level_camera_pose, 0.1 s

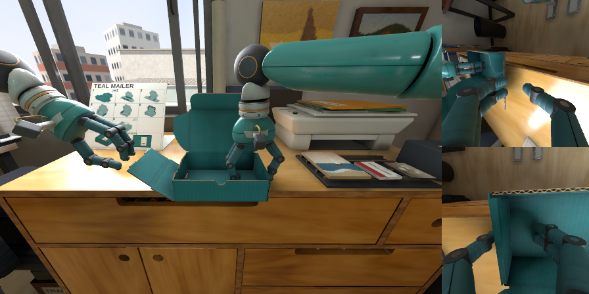R 79 208 314, 8 100 0, -100 8 0, 58, tips 0 -38 145, 12 37 146, -12 37 146. L -221 153 299, 69 73 0, -73 69 2, 24, tips 0 21 145, 12 -20 146, -12 -20 146. Base. Head 0 23. Camera 231, 0 39 92, 100 0 0
R520552328508600500400508500058t500500500i500500500m500500500 L445538325569573500427569502024t500500500i500500500m500500500 B500500500 E500500

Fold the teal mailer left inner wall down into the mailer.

R520555328511599499401511500067i500509501m500509501 L446542325571571500429571502019t500498500i500501500m500502500 E500499
